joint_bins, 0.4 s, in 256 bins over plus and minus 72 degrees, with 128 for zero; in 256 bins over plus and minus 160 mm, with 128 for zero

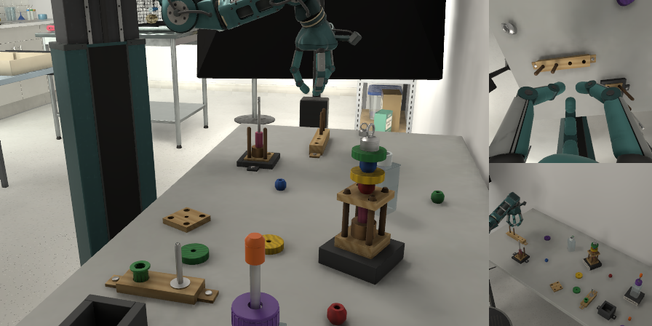R joints -37 17 92 30 -83 133, 399 305 151, -1 -1 -100, -5 -100 1, 21, tips 0 -19 152, 16 9 152, -16 10 152. Torso joints 811. Base. Camera 1193 -589 372, -72 61 -33, 65 76 -1

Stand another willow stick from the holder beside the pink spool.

121 133 103 128 147 122 37 128 128 128 128 128 128 128 128 128 128 128 128 128
